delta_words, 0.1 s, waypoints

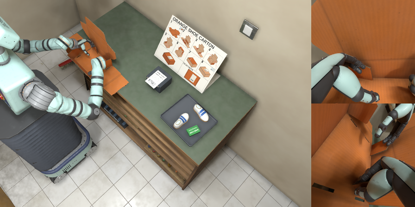R -286 1489 1056, 22 97 10, -35 -2 94, 0, tips 8 24 103, 17 33 102, 4 35 103. L -364 1427 1139, 52 84 -15, -28 0 -96, 58, tips 12 -5 105, 18 -77 106, 4 -74 105. Base. Camera 1503, 3 88 47, 100 -4 0

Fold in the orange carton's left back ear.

R right 1 down 1 near 1 tipaway 0 open 1t508526489i498486491m501494497 L left 22 up 39 away 1 cw 1 open 22t500515499i500483496m500485500 B500500500
